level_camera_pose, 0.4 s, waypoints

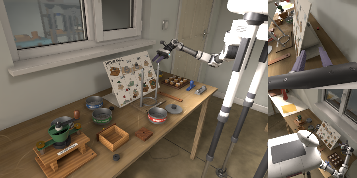R 184 412 1345, -69 51 -51, -59 0 81, 38. Base. Camera 590, 1 45 90, 100 -2 0
R546603586431551449441500581038 B500500500

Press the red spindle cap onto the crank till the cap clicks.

R530618592431539440434500576038
